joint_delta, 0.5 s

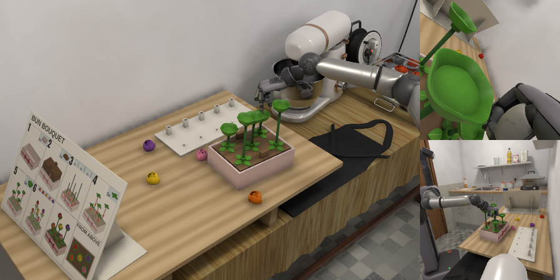R joints 122 91 59 73 -71 -46 -28, 492 -545 289, 19 0 -98, 98 2 19, 0, tips 18 37 68, 14 41 105, 5 36 62, -9 34 56. Torso joints 701. Base. Camera 564 830 1167, 5 -80 -59, -100 -8 2

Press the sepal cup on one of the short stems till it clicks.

R474497467498541552470500t500500500i500500500m500500500r500500500 B500500500
